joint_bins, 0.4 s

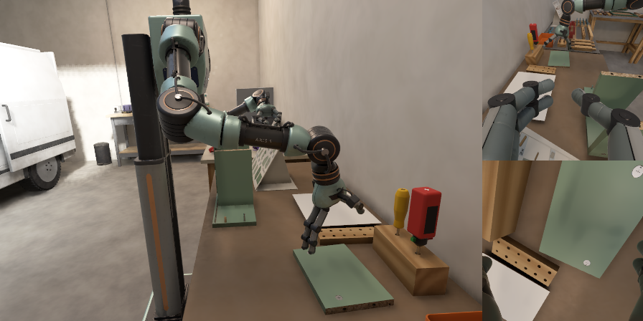R joints -5 51 82 60 -67 146, 442 -518 103, 23 12 -97, -87 -41 -26, 126, tips 0 -93 134, 12 91 135, -12 91 135. L joints -6 5 122 73 -95 26, 378 34 311, 5 -93 -38, -100 -5 -1, 22, tips 0 20 145, 12 -18 147, -12 -19 147. Torso joints 818. Base. Camera 179 -1131 458, 5 97 -25, 100 -7 -4

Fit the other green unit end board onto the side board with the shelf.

172 111 72 92 97 142 255 128 128 128 128 128 128 128 128 128 128 128 128 128 128 128 45 128 128 128 128 128 128 128 128 128 128 128 128 128
